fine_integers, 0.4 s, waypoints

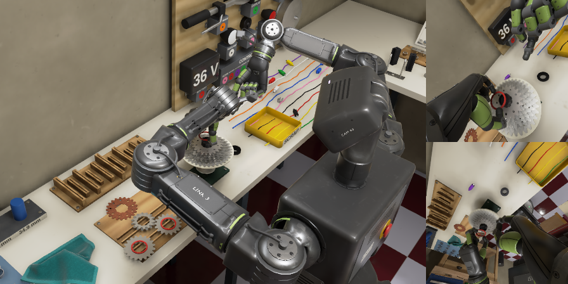R 485 -237 246, -2 98 -20, -13 -21 -97, 0, tips 33 78 95, 28 110 122, 5 41 64, -10 37 59, -22 37 54. L 495 -127 154, -1 0 -100, -94 34 1, 23, tips 16 -21 107, 17 -72 108, 6 -45 65, -10 -42 57, -22 -41 52. Base. Camera -211 768 1067, 47 -62 -63, -77 -64 5
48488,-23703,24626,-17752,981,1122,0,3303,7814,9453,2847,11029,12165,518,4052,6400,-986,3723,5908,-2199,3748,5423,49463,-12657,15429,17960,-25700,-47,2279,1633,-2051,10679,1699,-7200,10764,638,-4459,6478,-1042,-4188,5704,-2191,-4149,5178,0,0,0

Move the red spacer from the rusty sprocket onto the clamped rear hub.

48534,-23610,24601,-17760,981,1126,0,3280,7823,9409,2840,11025,12168,521,3968,6385,-1003,3742,5969,-2178,3752,5413,49225,-13445,14103,17948,-25694,15,750,1642,-2475,10554,1766,-6709,10620,640,-4468,6480,-1061,-4209,5679,-2156,-4147,5173,-2,4,3
